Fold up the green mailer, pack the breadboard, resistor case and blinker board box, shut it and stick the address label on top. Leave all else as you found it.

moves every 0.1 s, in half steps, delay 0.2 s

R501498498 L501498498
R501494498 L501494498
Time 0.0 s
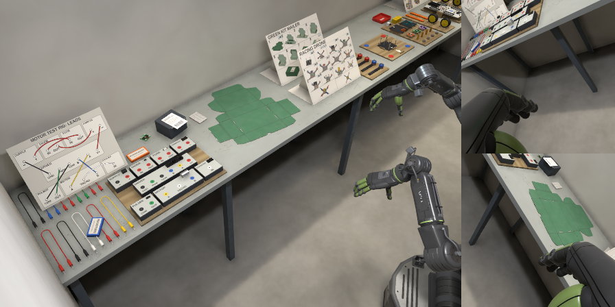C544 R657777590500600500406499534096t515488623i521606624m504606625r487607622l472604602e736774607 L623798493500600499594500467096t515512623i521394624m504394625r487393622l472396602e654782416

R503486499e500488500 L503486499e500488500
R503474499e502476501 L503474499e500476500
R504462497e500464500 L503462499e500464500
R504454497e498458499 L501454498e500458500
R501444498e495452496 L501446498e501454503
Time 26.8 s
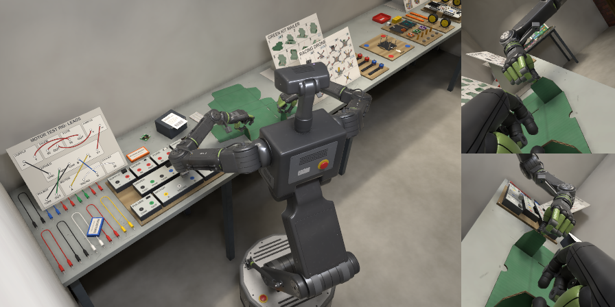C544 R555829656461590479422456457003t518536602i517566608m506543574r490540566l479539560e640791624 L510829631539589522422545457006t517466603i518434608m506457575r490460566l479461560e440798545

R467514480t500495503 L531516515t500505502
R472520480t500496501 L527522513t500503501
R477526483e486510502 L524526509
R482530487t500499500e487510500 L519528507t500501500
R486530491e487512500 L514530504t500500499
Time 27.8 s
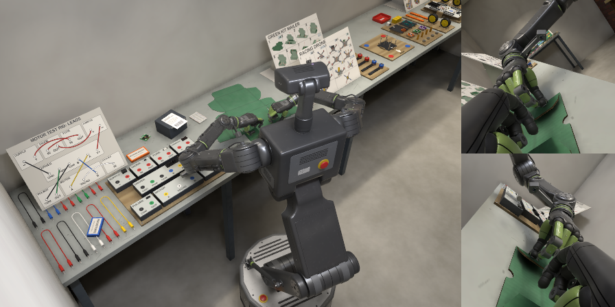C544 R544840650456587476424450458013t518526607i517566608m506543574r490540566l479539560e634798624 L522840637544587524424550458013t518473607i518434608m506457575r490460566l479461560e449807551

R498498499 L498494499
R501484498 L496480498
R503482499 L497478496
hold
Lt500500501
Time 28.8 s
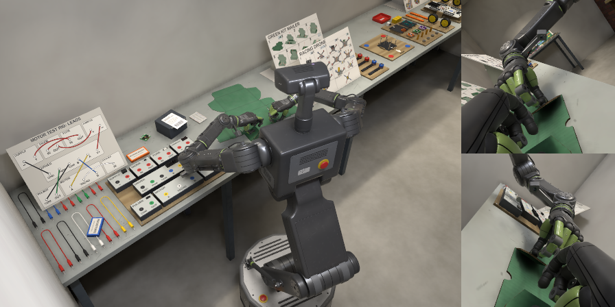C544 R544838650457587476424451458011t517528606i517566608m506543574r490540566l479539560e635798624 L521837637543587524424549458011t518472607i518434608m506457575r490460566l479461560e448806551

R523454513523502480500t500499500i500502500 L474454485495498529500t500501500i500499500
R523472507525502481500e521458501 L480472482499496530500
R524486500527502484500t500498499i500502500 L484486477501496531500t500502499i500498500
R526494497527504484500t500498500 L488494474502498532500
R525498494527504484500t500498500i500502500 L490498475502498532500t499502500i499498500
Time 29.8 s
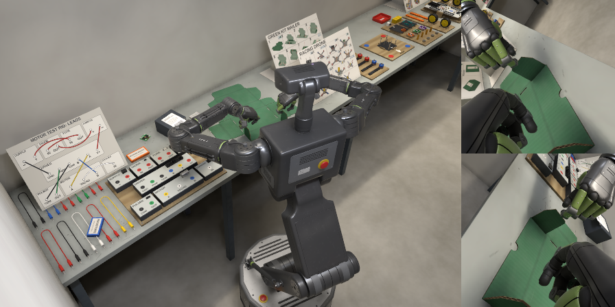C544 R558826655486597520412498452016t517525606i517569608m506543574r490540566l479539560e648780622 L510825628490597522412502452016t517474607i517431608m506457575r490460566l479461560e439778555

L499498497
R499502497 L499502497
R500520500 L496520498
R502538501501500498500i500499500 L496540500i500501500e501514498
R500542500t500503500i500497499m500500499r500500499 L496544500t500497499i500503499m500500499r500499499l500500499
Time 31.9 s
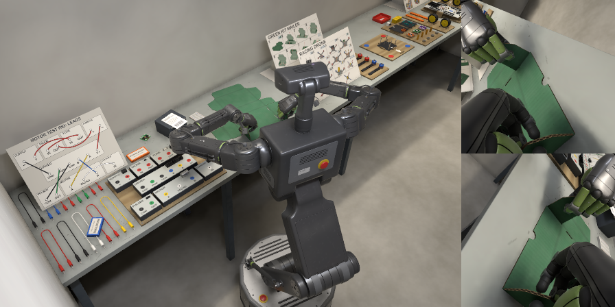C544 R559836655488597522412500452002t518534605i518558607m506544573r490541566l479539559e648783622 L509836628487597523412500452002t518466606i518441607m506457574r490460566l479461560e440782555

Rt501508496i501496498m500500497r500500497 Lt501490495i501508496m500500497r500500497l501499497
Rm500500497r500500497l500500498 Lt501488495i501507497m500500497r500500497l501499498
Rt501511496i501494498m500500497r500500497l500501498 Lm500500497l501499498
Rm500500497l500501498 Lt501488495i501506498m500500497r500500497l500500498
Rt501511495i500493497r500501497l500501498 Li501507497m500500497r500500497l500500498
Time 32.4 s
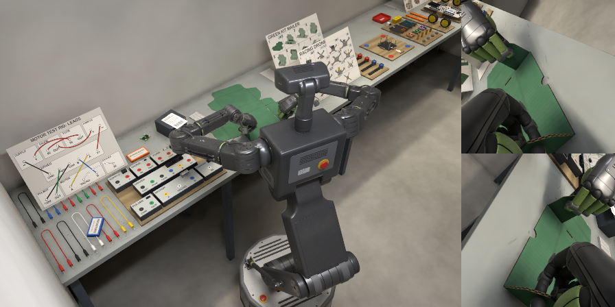C544 R559836655488597523412500452000t518537604i520552604m506545570r490540561l479540555e648783622 L508836628487597522412499452000t518464605i520449604m506455571r490460562l479460556e440782555

R500498491m500500497l500501498 L499498493l500500498
R497498483502502501500i500493496 L495498487500502500500i501507496m500500497r500499498l500499498
R496498471502504501500m500500497r499501499 L491498476500504500500t501488493i499507495m500500497r499499498l500499498
R492498461500506500500m500500497l500501499 L489500468500506500500
R490498451500508500500 L485498462501506498500
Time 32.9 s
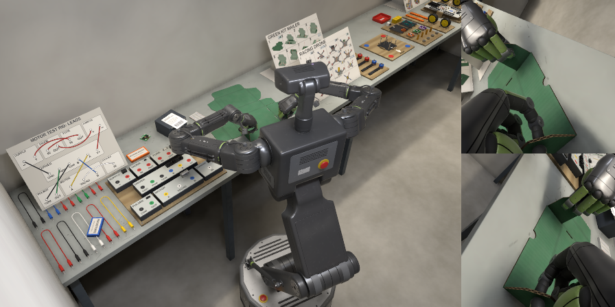C544 R559836654488597523412500452000t518537605i519552606m506547568r490541557l478541552e649783621 L508836627487597523412500452000t518463606i522449606m506454569r491460558l479460553e439782554

R489498444500508500500r500501499e512488494 L482498458501506498500m500500498r500499499l500499499
R490498442500508500500e512490494 L483498457500508500500
R489498444500508500500 L485498457500508500500
R491498449500506500500 L485498462500506500500r500498499
R492498456500506500500 L487498467500504500500
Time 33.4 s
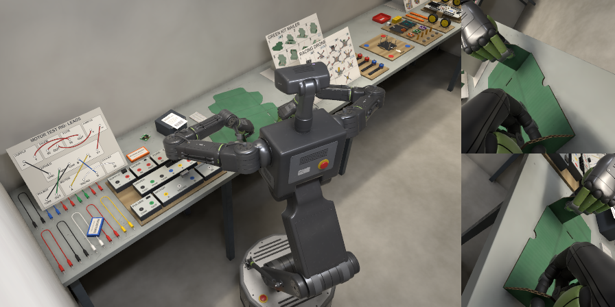C544 R556836641489597524409500458000t518537605i519552606m506548566r490542556l478542551e652781619 L504836617489597524409500458000t517463606i520449606m506452566r490459556l478458551e434781545

R494498471 L491498476500504500500
R496498480t501509496i501495497 L494498484t501491495i501505496
R498498490499502502500t500503499i500498499 Lt500497499i500502499
Rt500499500i500501500m500500501 Lt500501500i500499500m500500501r500501500
R501498498t500497500i500503500m500500501 Lt500503500i500497500m500500501
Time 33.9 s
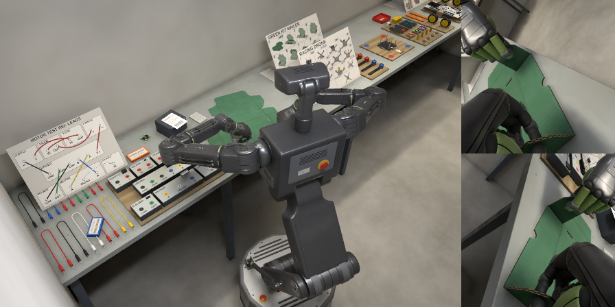C544 R554836631490597524408500461000t518537606i519552606m506548566r490542556l478542551e653782618 L502836610490597524407500462000t517463606i519449606m506452566r490457556l478458551e431781538

Rm500500501 L501498498t500503500i499496500m500500501
Rm500500499 Lm500500499
Rm500500499 Li500498500m500500499
Lt500499500i499497501m500501501r500502502l500502503
Rt500496500i499505500m500499501r500499501l500499501 Lt500502500i499493501m500503505r500501506
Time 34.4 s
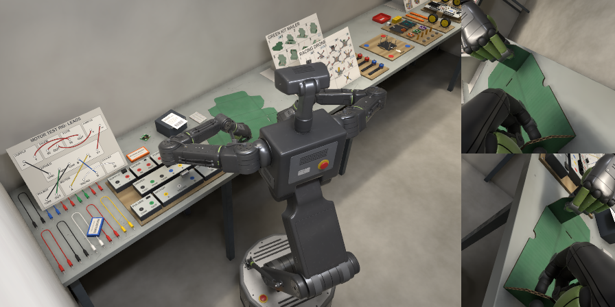C544 R554836631490597524407500462002t518534606i519555606m506548566r490542556l478542551e654782618 L501836610490597524408500462003t517467606i519445606m506452566r490458556l478458551e431781538

R501496498i499507501m500497504r500497503l500500503 L501496498m500502504r500501505l501502506
R501490498t499494500i498508501m500498504r500498506l501498505 L501492498t500505500i499493501m500503506
R501480498t500498501i499506502m500497505l501497504 L501480498r500500502
R499470497t500497500i499506501m500499504l501498504 L499470497t500504500i499495501m500501504r500500502l500500502
R499460497m500499504r500500502l500500503 L499460497l500500502
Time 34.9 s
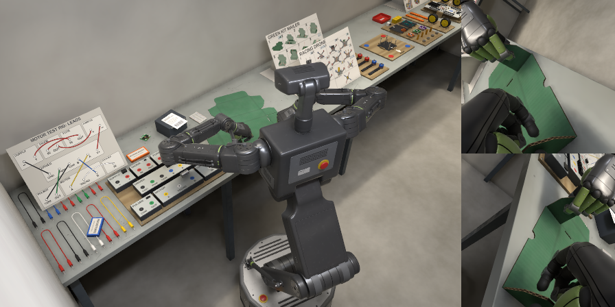C544 R554835631490597524407499462009t518529606i518562607m506545570r490540560l478541554e654782618 L502835610490597524408500462009t517470606i518437607m506456571r490459561l479460556e431780538

R501456498t500498500m500500502r500500502l500500503 L501456498m500500501r500500502
R501470498501500498500r500500502 L501470498r500500502l500500502
Rr500500502 Lr500500502
Rr500500502 Lr500500502
hold
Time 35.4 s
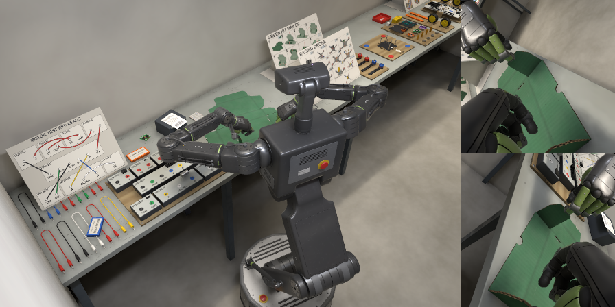C544 R555827631490597524407500462013t518527606i517567608m506544574r490540564l478539559e654779618 L502826610490597524408500462013t517473606i517433608m506456574r490459564l478461559e431777538

R500496504499500502500m500500501 L496498503
R499490535497498505500 L476492526503502495500
R497486567496496509500t500501500 L456486550502502490500t500499500i500501500e501496503
R494494583493496514500i500499500 L445492565504504486500
R491502589491496518500 L442502570506504483500
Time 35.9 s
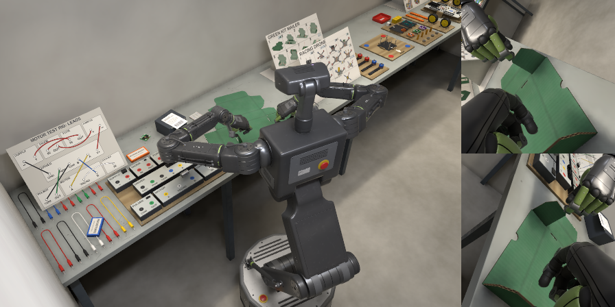C544 R554825636488597523408497461014t518527606i517567608m506544574r490540566l478539559e654779619 L498825614493597525407503463013t517473606i517433608m506456574r490459566l478461560e431777538

R489506588491496518500t500503499i500497499m500500499 L442508570507504481500
R489508588494496517500t499500500i500499500m500499500e458520522 L442510570508504484500
R491516584498496513500 L447518566507504490500
R493526581503498508500t500499501 L449526562508502497500
R493536576507500503500 L449536560508500502500
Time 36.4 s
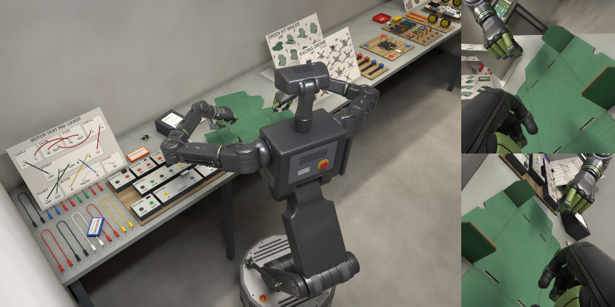C544 R551827661472595515411480458011t517529606i518565607m506543574r490540566l478539559e646784623 L483827633509595530408519467012t517472606i517434608m506456574r490459566l478461560e433782542

R494542574511502501500m500501500 L450542558507498508500e529518542
R496546573514502498500 L452548555508498511500e530512545
R497544567514502498500 L456542550510498511500e530514543
R497526539510502498500 L473526529
R499506511 L489506508
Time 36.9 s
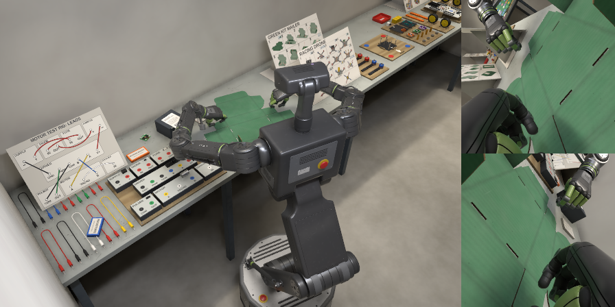C544 R549838682470593522412482457012t518528607i517566608m506544574r490540566l478539559e632790628 L470838650506593536407518469012t517472606i517434608m506456574r490459566l478461560e440789553

hold
hold
hold
hold
R500498500
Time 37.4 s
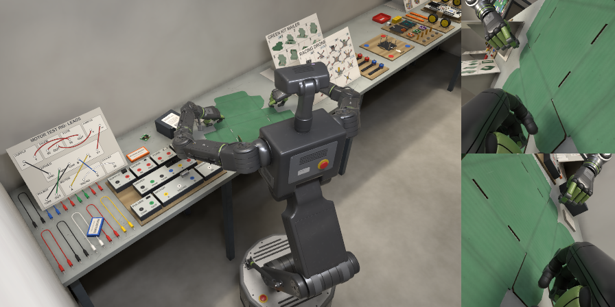C544 R549840686471592525411484457012t518528607i517566608m506544574r490540566l478539559e628791629 L467840653504592538407517468012t517472606i517434608m506456574r490459566l478461560e443790556

L499498497
L499498497
hold
hold
R495512496501502498500 L503512499499500502500
R492526494502502496500 L505526498498500504500
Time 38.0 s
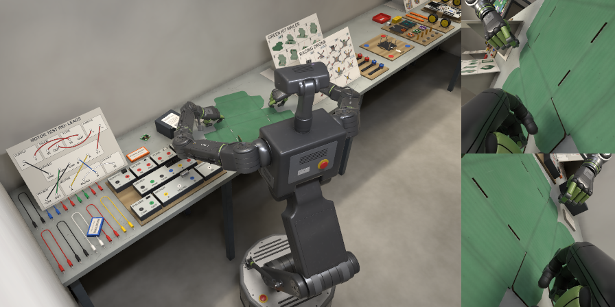C544 R549840686471592525411484457012t518528607i517566608m506544574r490540566l478539559e628791629 L467840653504592538407517468012t517472606i517434608m506456574r490459566l478461560e443790556

R490528493503502495500 L507526499497498505500
R492518494503502493500 L508518502498496508500
R492510494503502495500 L511508501499498506500
R490508493 L513508502
R487508494 L510506502t501500501
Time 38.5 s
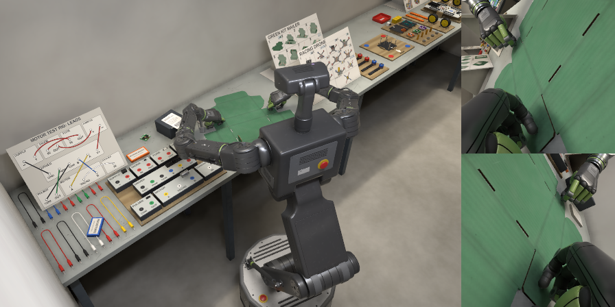C544 R548845686475593527410488458011t517528606i518566608m506544574r490540566l478539559e627792629 L468845653499593537407512467012t517472606i517434608m506456574r490459566l478461560e444791557

R489506495 L510506502
R494506495497500501500 L506506501499502497500
R495504496498498504500i499501501 L507504499500502496500
R495498496497498505500 L507498499503502495500i500499501
R495492496497498505500t501500501 L507492499503502495500t502500501i500499500
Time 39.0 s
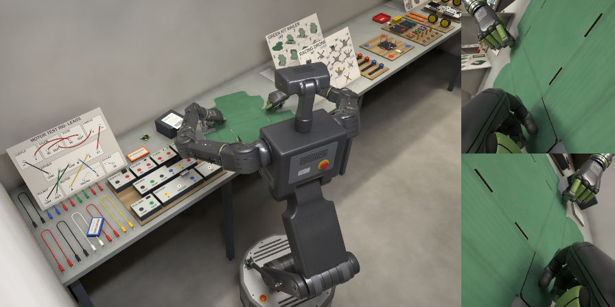C544 R546845685476593527409489459012t517528606i518565607m506544574r490540566l478539559e626792629 L469845654499593536406512467012t517472606i517435608m506456574r490459566l478461560e445791558

R494484495497496507500e497496501 L507484499503502495500
R493474492496496509500e498492504 L509474500503504493500t501498500i500500499
R491468491497496512500t500502499 L512468499505504489500t500497499
R487468490496494514500t500503498 L515468501504504486500t499496498
R484468488493494514500t500504497 L519470502505506485500t499495497
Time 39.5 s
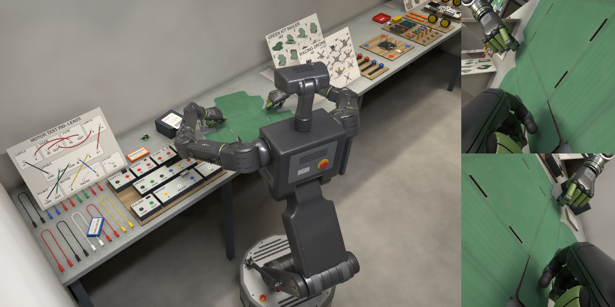C544 R545842685471592524411483457014t518526608i517566608m506544574r490540566l478539559e626792629 L470842654504592538406516469015t519474608i517434608m506456574r490459566l478461560e444791557

R479470488492494516500t500505497 L522470504506508483500
R476474486492492516500 L526472506507508481500t500494497
R472478485492492516500t501505498 L531476508507508481500t500493498
R468482483492494516500t501505499 L533482509507506486500
R468486483493494514500 L535486510506506487500t502495500
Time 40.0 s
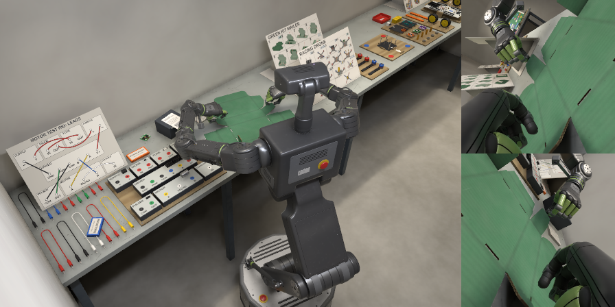C544 R542834683458589518416470454013t517526606i517566608m506544574r490540566l478539559e625792629 L473834655518589542408530474014t517474606i517434607m506456574r490459566l478461560e445792558

R468490483496496509500t502503502 L535490510502504490500
R467490482497498505500t503501503 L536492508502504492500t503500503e513500515
R466494479499496506500t503499504 L536494508502504492500t503502504
R467498480498496508500t503497504 L536498508503502493500t503504504
R468504483496498509500t503495504 L536504508503502493500t503505504
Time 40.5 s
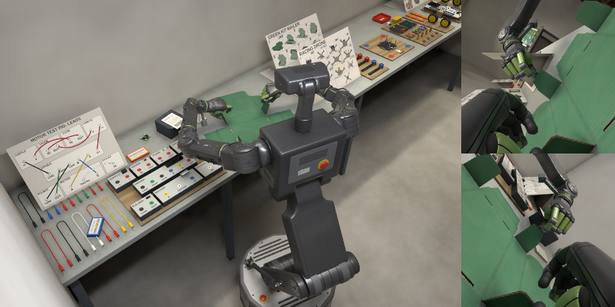C544 R534828680448585512422459453007t516533603i517566608m506544574r490540566l478539559e622794630 L481828658529585545411541480007t516467603i517434607m506456574r490459566l478461560e448793561

R467508485496498509500t502495503 L533510509503502493500t502506503
R467514485t501496502 L532514511503502495500t501504502
R468520483e478508500 L533520509t500503501
R476526486t499498500 L528526507
R481528489t499499499 L520530505t499501500
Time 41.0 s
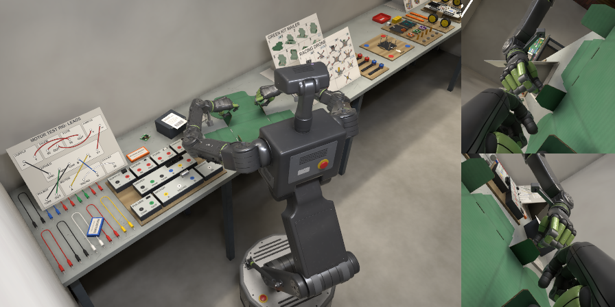C544 R525830676443582509426453452012t519528608i517566608m506544574r490540566l478539559e617797629 L491830662535582546413546483012t519472607i517434607m506456574r490459566l478461560e453796564

R486532491t499500499 L514530502t499500500
R492528494 L509528500t499500500
R495522496t499501500 L507524499
R497518496 L504518500t499500499
R497510496t499500500 L501510498
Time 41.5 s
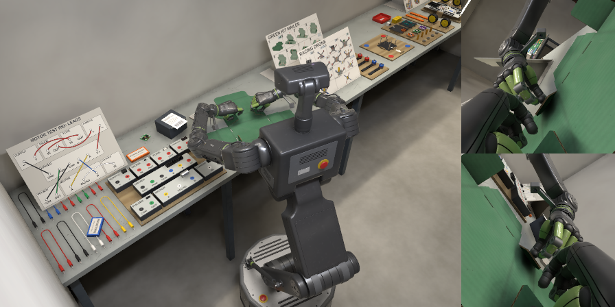C544 R520838674443582509426453452013t518527607i517566608m506544574r490540566l478539559e613801628 L496838664535582546413547483013t518473607i517434607m506456574r490459566l478461560e458800567

R499504497 L501506498t499499499
R500492500 L498492499
R504478502t501500500 L495478497e491488500
R504478500 L495478497e491488500
Lt501500501e497494501
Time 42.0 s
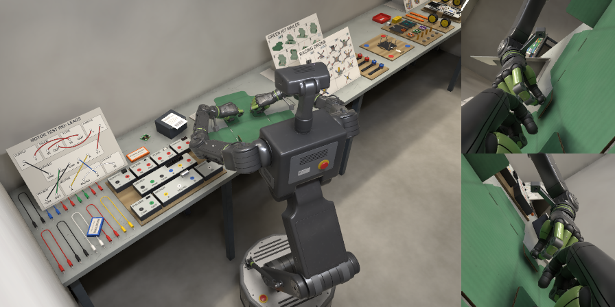C544 R520840673443582509426454452012t517528607i517566608m506544574r490540566l478539559e612801628 L496840664534582546413546483012t517472606i517434607m506456574r490459566l478461560e458801567

hold
L502496496
hold
hold
L502498496
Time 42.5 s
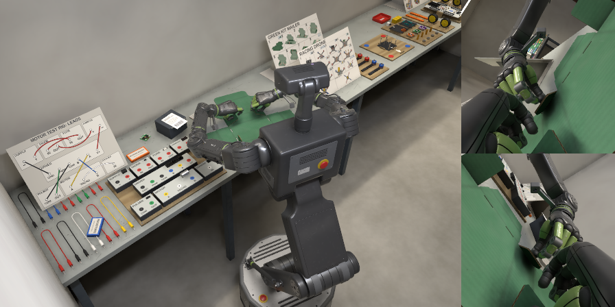C544 R521837674443582509426453452012t517528606i517566608m506544574r490540566l478539559e613800628 L495837664535582546413546483012t517472607i517434607m506456574r490459566l478461560e457799566

hold
L502498496
hold
hold
R510474498502502492500t500501499 L489470490494496508500t500500499
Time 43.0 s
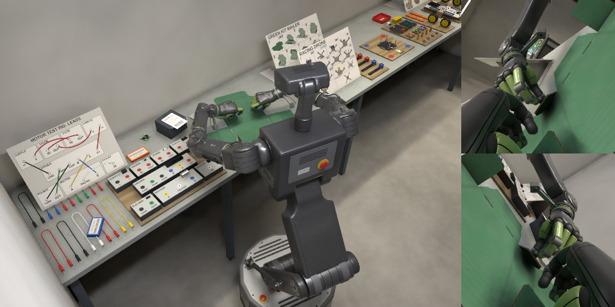C544 R521837674443582509426453452012t517528606i517566608m506544574r490540566l478539559e613801628 L496837663535582546413547483012t517472607i517434607m506456574r490459566l478461560e457799566

R522452500502506481500 L480444482488492516500
R541440502499506479500e538450513 L476434471483492516500
R557446501495504482500t500500501e542452509 L482444463479492512500
R571464496492502483500t500499501e546464502 L502464463475490510500
R579484491490502484500e550476493 L527484466472486513500
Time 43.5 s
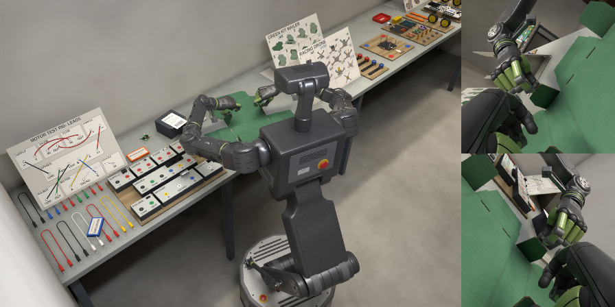C544 R527828674453588510419462455011t517529606i517566608m506544574r490540566l478539559e619794630 L491827659524589539410535474012t517472606i517434607m506456574r490459566l478461560e449792563

R587498488490502484500e552482489 L541496469469484514500
R591506486490502484500e552488485 L546498469469484514500
R590512483490502484500e550486484 L549502468471484515500
R586516483490502484500 L549506468472486513500e518458528
R580526485490500484500 L551522471478488509500
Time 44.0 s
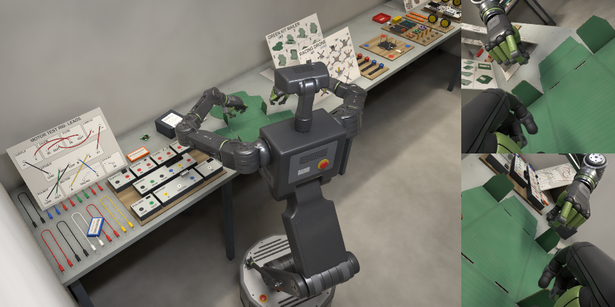C544 R551827672467594503413471460012t517528607i517566608m506544574r490540566l478539559e634787628 L499825649508599515412514455012t517472606i517434607m506456574r490459566l478461560e445779563

R575540487490500484500 L555540473485492508500
R567552490490500484500 L563560474491496505500
R557556492492500485500 L561568478
R534536494495500491500 L538544485
R511512496 L512512493501500498500
